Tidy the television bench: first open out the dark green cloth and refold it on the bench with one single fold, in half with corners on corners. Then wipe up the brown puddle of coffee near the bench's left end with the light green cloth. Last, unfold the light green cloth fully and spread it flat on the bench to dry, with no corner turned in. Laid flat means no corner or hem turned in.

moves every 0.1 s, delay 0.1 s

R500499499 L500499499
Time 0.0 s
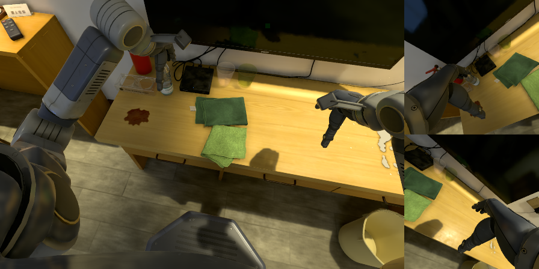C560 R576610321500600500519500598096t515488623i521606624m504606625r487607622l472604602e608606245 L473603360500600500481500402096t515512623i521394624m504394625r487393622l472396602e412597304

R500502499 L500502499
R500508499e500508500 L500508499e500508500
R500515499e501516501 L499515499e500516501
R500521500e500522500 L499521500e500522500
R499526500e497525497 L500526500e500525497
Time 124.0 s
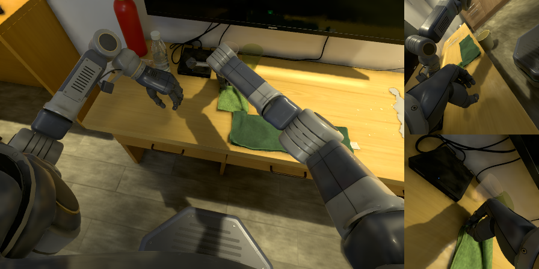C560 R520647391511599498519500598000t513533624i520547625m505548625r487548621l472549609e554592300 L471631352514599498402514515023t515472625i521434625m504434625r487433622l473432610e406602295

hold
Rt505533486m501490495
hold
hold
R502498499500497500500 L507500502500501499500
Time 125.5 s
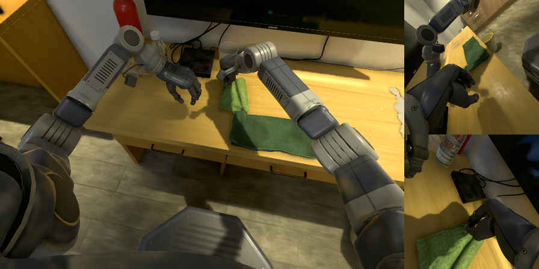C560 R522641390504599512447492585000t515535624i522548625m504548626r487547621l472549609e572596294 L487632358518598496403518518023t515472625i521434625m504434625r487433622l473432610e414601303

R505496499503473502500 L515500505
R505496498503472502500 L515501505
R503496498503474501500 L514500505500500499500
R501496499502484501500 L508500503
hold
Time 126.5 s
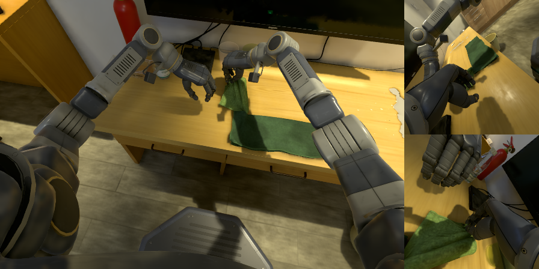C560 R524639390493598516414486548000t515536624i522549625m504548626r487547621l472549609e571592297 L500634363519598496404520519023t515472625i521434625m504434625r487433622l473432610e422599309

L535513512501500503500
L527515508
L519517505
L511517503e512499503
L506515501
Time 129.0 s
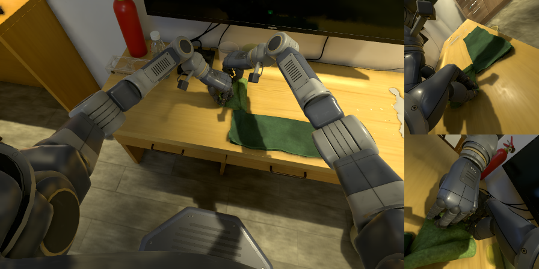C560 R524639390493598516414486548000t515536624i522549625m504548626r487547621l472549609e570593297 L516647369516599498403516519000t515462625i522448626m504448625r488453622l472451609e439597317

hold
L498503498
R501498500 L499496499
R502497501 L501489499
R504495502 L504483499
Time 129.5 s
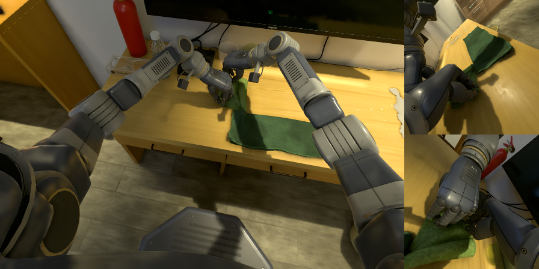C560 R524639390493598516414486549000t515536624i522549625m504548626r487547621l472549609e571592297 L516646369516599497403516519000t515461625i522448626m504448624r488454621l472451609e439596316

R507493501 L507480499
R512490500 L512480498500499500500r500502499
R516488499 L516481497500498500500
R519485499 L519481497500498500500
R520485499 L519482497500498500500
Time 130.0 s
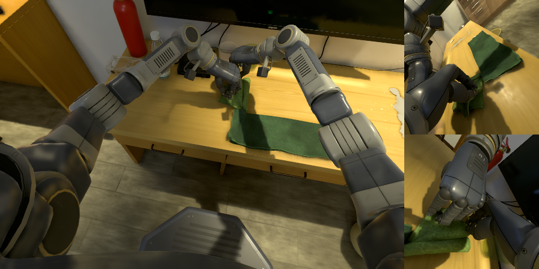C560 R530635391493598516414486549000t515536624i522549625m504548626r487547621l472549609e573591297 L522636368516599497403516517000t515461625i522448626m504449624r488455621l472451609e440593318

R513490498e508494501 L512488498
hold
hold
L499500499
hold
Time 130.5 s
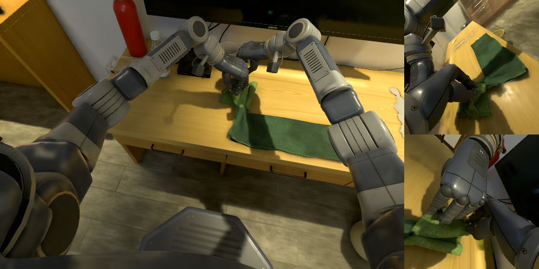C560 R535631390493598516414486549000t515536624i522549625m504548626r487547621l472549609e577589297 L527632368516599497403516516000t515461625i522448626m504449624r488455621l472451609e443591320

hold
hold
R510498500 L509497498500499500500e504495503
R520496500 L518495497500498500500
R525495499 L521495497500498500500
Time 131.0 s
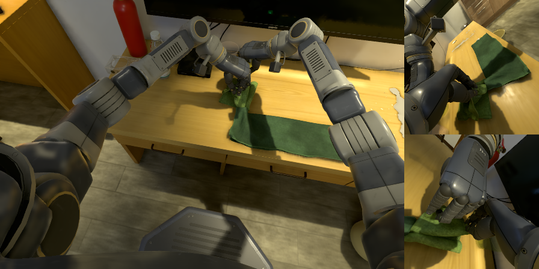C560 R538631391494598516414486548000t515536624i522549625m504548626r487547621l472549609e577589297 L530631368516599497402516515000t515461625i522448626m504449624r488455621l472451609e443590320

R524496499 L520496497501498500500
R523498498 L521497496501497500500
R523500498 L521500494500497500500
R524503497 L521503493500497500500
R524504496 L520504492500497500500
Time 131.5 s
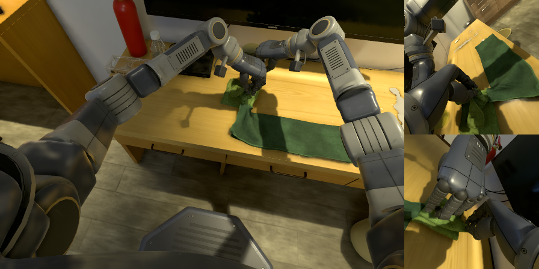C560 R550630390493598516414486548000t515536624i522549625m504548626r487547621l472549609e581587296 L541630366516599499402516510000t515461625i522448626m504448624r488455621l472451609e450589322

R524505495 L520505491
R523507495 L520507490500498500500
R522509494 L519509489499497500500
R521510493 L517510489499498499500e510502498
R521510493 L517511489500498499500
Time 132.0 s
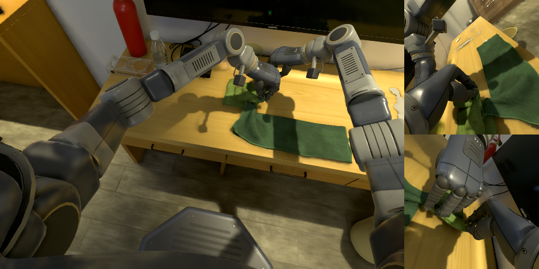C560 R562634387493599516414486548000t516536624i522549625m504548626r487547621l472549609e585589293 L552634363516599499402516506000t515461625i522448626m504447625r488455621l472451609e457590321

R520511493 L517511488500498499500i497522490
R518512493 L515513488
R516512494 L514514488499499500500t505466483
R515512494 L513514489m501510495
R513511495 L511513490500499500500
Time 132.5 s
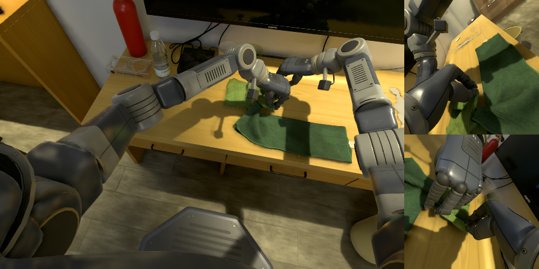C560 R572641383493599515414486548000t516536624i522549625m504548626r487547621l472549609e588591290 L561641358518598500402518503000t513459624i521447626m504446626r488457620l472451609e462592319

R508507498 L506508492500499500500
hold
hold
R500498501
hold
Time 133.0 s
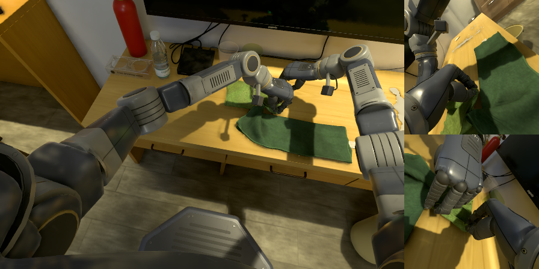C560 R575644382493599515414486548000t516536624i522549625m504548626r487547621l472549609e588592289 L564643357518598501402518502000t513458624i521447626m505445626r488457620l472451609e465593318

hold
L499502496
L500504496498501501500t506468484i497522490
Lt505479490i498514494m500505496r499494501l499495501
Lt503499498i499498499m499495499r499487502l499488501
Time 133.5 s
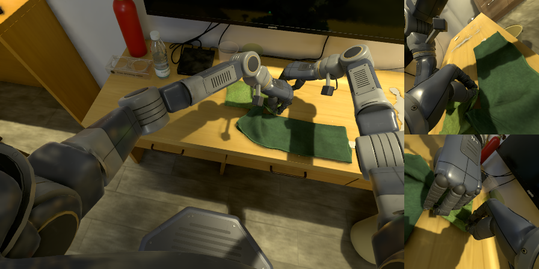C560 R575644382493599515414486548000t516536624i522549625m504548626r487547621l472549609e588592289 L564644357517598499402517502000t513458624i522447626m505445626r488456620l472451609e466593317

Lt502514500i499488500m499489499r499479502l500483500
Lt504517501i500486499m500490500r500483501
Lt502516501m500493500
Lt501506500i500495499r500495500l501495500
Lt500501500i500499500m500499500
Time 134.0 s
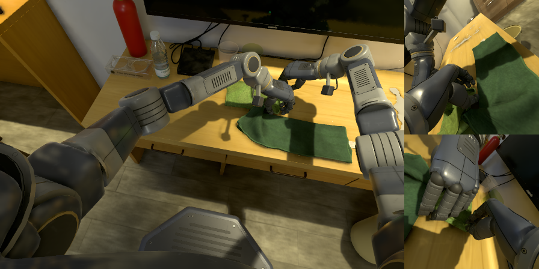C560 R575644382493598516414486549000t515536624i522549625m504548626r487547621l472549609e588592289 L564645356517599499401517502027t515474624i521433625m504432625r487434622l472433609e466593317

L499497499t500502500i500498500m500498500r500496500l500495500
L497483498500499500500
L494469497500497500500t500504500i500496500m500496500r500495500l500496500
L484472496500492501500e473493508
L473482494500487503500t500504500i500496500m500496500r500496500l500496500
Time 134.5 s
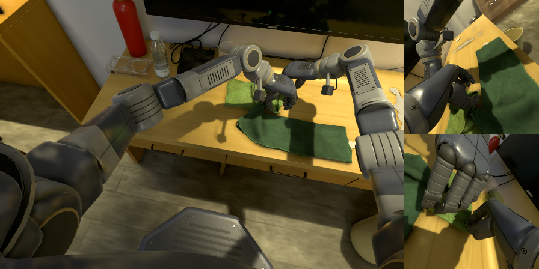C560 R575644382493598516414486548000t515536624i522549625m504548626r487547621l472549609e588592289 L562636355517599499401517499034t515477624i521429625m504429625r487428622l472426610e463592319

L466488492499484503500
L464491491499483502500t500504500i500496500m500496500r500497500l500496500
L463493491499483502500t500504500r500497500l500497500
L463494491499483503500t500504500i500497500m500497500r500496500l500496500
L464495491499483503500i500498500m500498500e470504492
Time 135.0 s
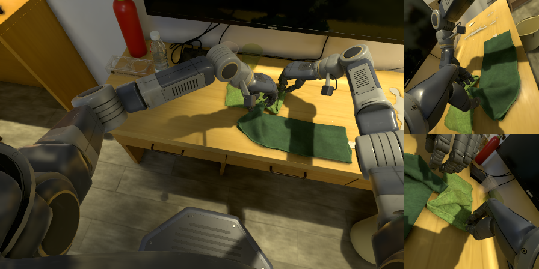C560 R575644382493598516414486548000t515536624i522549625m504548626r487547621l472549609e588592289 L543631352512599503406512468044t515483624i521424625m504423625r487423622l472421610e441593319

L464496490499484503500t500502500i500497500m500497500r500498500e472505490
L464497490499484502500m500498500e475508487
L465499490498483502500t500502500i500498500m500498500r500498500l500498500e477511485
L465500490498483502500e479511484
L467500490499485502500e481509484
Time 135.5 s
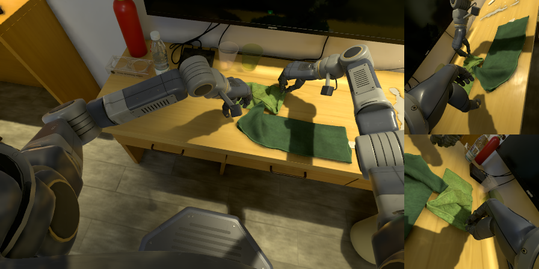C560 R575644382493598516414486548000t515536624i522549625m504548626r487547621l472549609e588592290 L523630346507600504421508440051t515486624i521420625m504420625r487420622l472418610e425598312

L479499494499491501500
hold
L500500499500500501500
hold
hold
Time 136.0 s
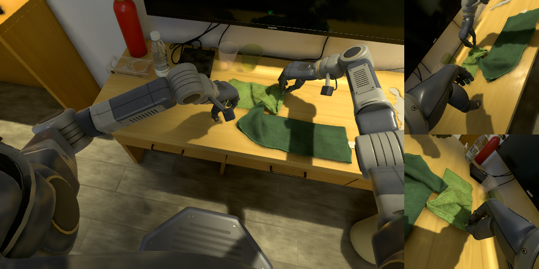C560 R575644382493598516414486548000t515536624i522549625m504548626r487547621l472549609e588592290 L516630344505600504428506431052t515486624i521420625m504420625r487419622l472417610e420601307

L515503504500493502500
L530507508501486504500
L536509508501484505500
L533510507501484505500
L529513507501486504500e542494512
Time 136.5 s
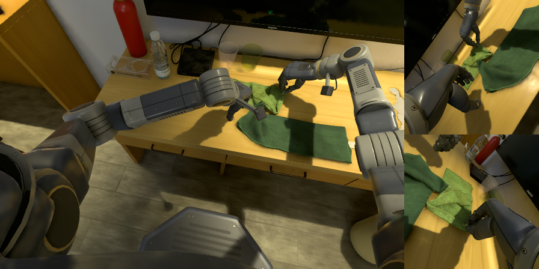C560 R575644382494598516414486549000t515536624i522549625m504548626r487547621l472549609e588592290 L529634348496600505445502416052t515486624i521420625m504420625r487419622l472417610e439600315

L524516506500489503500
L516517504499493503500
L509516502499496502500
L504515501
L501515500
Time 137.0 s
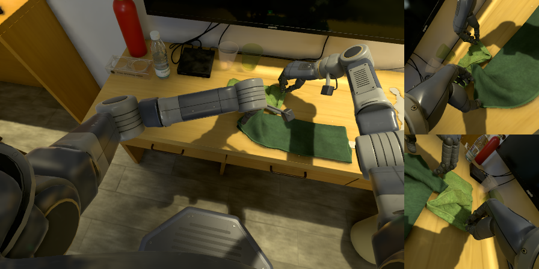C560 R575644382493598516414486549000t515536624i522549625m504548626r487547621l472549609e588592290 L537643350491600503456498410052t515486624i521420625m504420625r487419622l472417610e452599316

L499514500
L498513499500499499500
R498499499 L494507496501494500500
R498499498e502498500 L488505493500489501500
R498500498 L485505492499486501500
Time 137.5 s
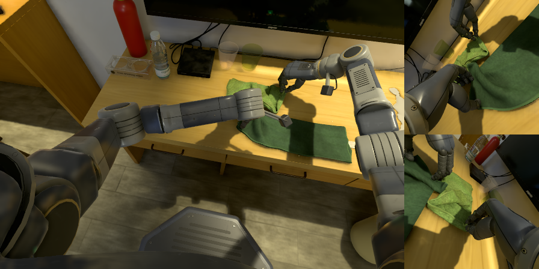C560 R575644382493598516414486548000t515536624i522549625m504548626r487547621l472549609e588592290 L536647350492600504461501408052t515486624i521419625m504420625r487419622l472417610e451602314

R498499498 L484504492499485501500e500504497
R497499498 L485504490499485501500t500501501
R498499498 L486504490498485501500i500503500
R498499498 L487504489498485501500
R498500498 L487504488499485501500i500504500
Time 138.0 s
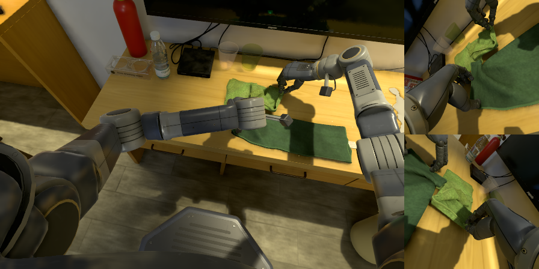C560 R574644382493598516414486549000t515536624i522549625m504548626r487547621l472549609e589592289 L530647346492600502487501401052t515486625i522418625m504420625r487419622l472417610e451604312

R498500498 L487504487499485502500i499504500
R498499498 L488504487498485501500t500502500
R498499499 L488504486498485501500t500503500i499504500
R498499499 L489504486498486501500i499504500e506503497
L492504491499491501500
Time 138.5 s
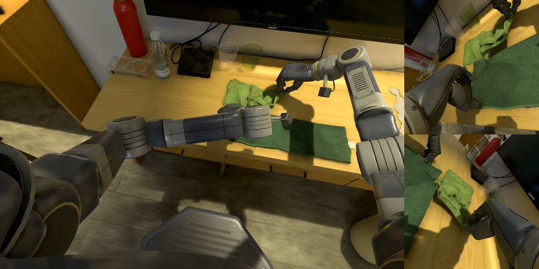C560 R573644381493598516414486548000t515536624i522549625m504548626r487547621l472549609e590594288 L524647340492600499515500401051t515485625i522419625m504420625r487419622l472417610e454607309

R500499499 L496504495i498505501
Lt499504500
Li498503500
Lt499505499
Lt499505499
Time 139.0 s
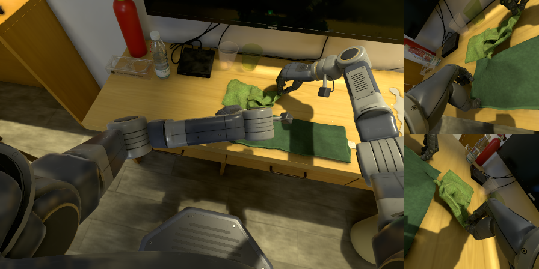C560 R572644381493598516414486549000t515536624i522549625m504548626r487547621l472549609e590594287 L523647339492600499520501402050t516485625i521420626m504420625r487419622l472417610e455607309

L498504497498499501500
Lt498505500
hold
Li500502499
Lt499503501
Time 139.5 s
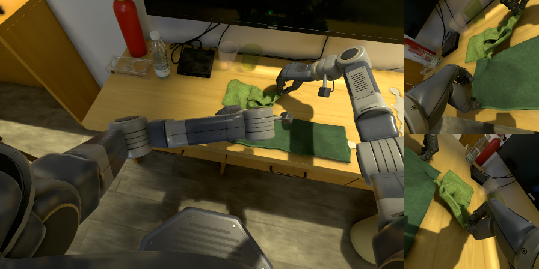C560 R572644381493598516414486549000t515536624i522549625m504548626r487547621l472549609e590594287 L523647339492600499520501402053t515488624i520420626m504420625r487419622l472417610e455607309

hold
hold
hold
Li500499501
Li500498501
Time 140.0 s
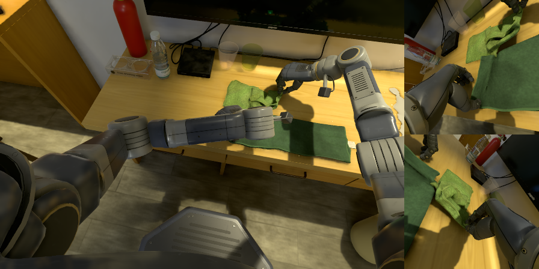C560 R573644381493598516414486549000t515536624i522549625m504548626r487547621l472549609e590594287 L523647339492600498521500402051t516487624i521422625m504420625r487419622l472417610e455607309

Lt498504500
hold
hold
hold
hold
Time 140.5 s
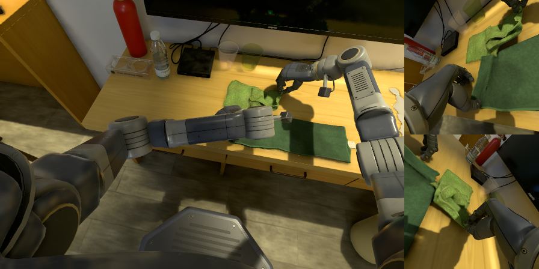C560 R573644381493598516414486549000t515536624i522549625m504548626r487547621l472549609e590594287 L523647339492600497521499402052t516486624i521420626m504420625r487419622l472417610e455607309

Lt497504500
hold
hold
hold
hold
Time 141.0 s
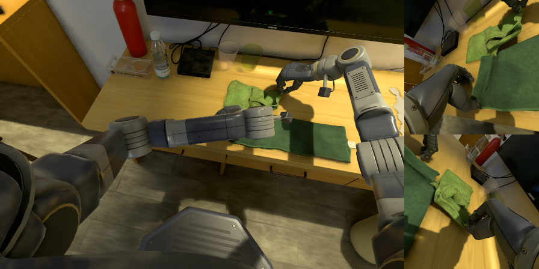C560 R573644381493598516414486549000t515536624i522549625m504548626r487547621l472549609e590594287 L523647339492600497521499402052t515487624i521420626m504420625r487419622l472417610e455607309

hold
L499495498500505501500
L500487500500509501500
L503485505501513500500
L506488509501517499500t501498500
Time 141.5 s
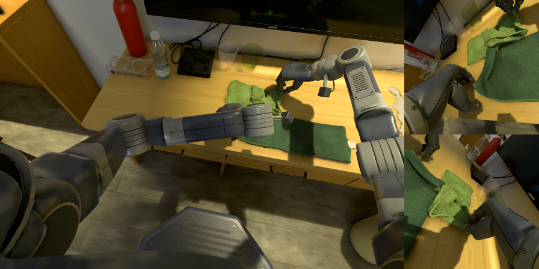C560 R573644381493598516414486549000t515536624i522549625m504548626r487547621l472549609e590594287 L524643340491600498509499400055t513490624i521420626m504420625r487419622l472417610e453606310

L508492513500520500500t502497500
L509495515500520500500
L508499513500517499500e490492506
L506503510500513499500
L503508505500508500500
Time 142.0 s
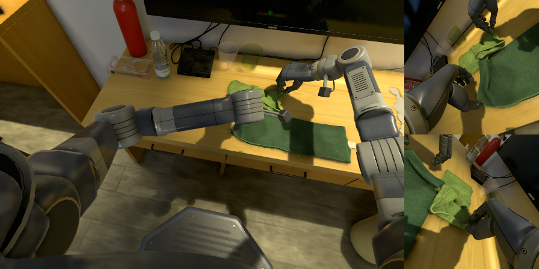C560 R573644381493598516414486548000t515536624i522549625m504548626r487547621l472549609e590594287 L528642346491600501478499402053t515487624i521420626m504420625r487419622l472417610e449603313

L501511501
L500513500
L500513500500499499500
L498508500500495499500
L497503500500492500500t501499500
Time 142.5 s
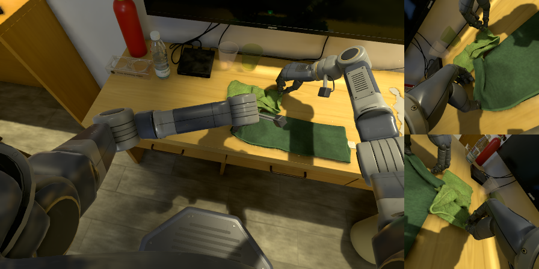C560 R573644381493598516414486548000t515536624i522549625m504548626r487547621l472549609e590594287 L529647348491600501474499403053t514488624i521420626m504420625r487419622l472417610e448604312

L497503499500490500500
L496503499501490500500
L496502500501490500500t502499501
L496502499500490500500t503499501
L496503499501490500500
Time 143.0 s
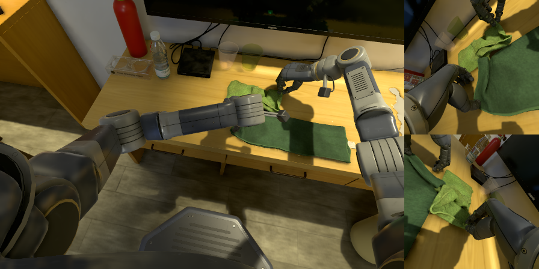C560 R573644381493598516414486548000t515536624i522549625m504548626r487547621l472549609e590594287 L527647348491600499492499400052t514487624i521420626m504420625r487419622l472417610e451605312

L497501499501491501500t503499500e507498502
L498492499500494501500
L499482502i500501500r500503500l500503500
L498478510502500498500t500495500i500503500m500502500r500507500l500507500
L497479521502502498500t499497500i500504500m500504500r500503500l500501500
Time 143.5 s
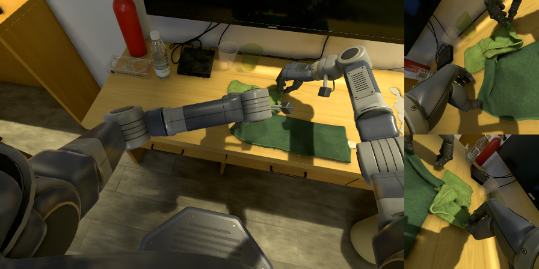C560 R573644381493598516414486548000t515536624i522549625m504548626r487547621l472549609e590594287 L526642349491600499503499400051t516486625i521421626m504420625r487421622l472419610e454603313

L496482534502503497500t499496500i500504500m500505500r500503500l500502500
L495486543502504496500t500493499i500505499m500502499r500504500l501505500e490487509
L494488546503504495500t499498500i501504500m500503500l501501499e490486509
L495490547503504495500t499496500i501505500m500505500r500505500l500503499
L498497547502504497500t500497500i500504500r500504500l500504500
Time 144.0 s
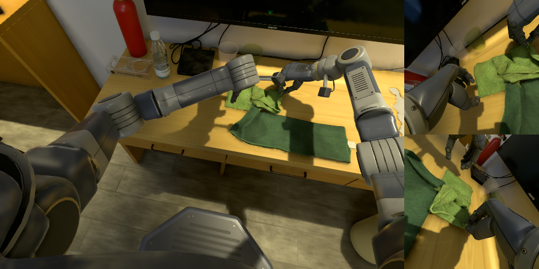C560 R573644381493598516414486548000t515536624i522549625m504548626r487547621l472549609e590594287 L524635370498600503496503400038t515479624i521428625m504425625r487428622l473424609e450597317

L501503548501504499500t500496500i500505500m500505500r500505500l500506500
L503508548501504499500t500496500i500504500m500505500l500505500
L504510544501503499500t500496500m500505500l500504500
L502506526501502499500t500493498i500504499m500502499l500502500
L501501507t500498500i500501500m500501500
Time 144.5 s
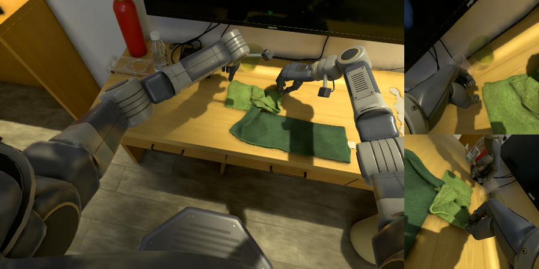C560 R573644381493598516414486548000t515536624i522549625m504548626r487547621l472549609e590594287 L525638395500600504490504401025t515473624i521434625m504434625r487433622l472431609e457590320

L500500500501500500500t500494499i500504499m500502500
L500500499t501489497i499506498m500503499
Lt500502500i500498500m501500500
Lt500506502m500499501
hold
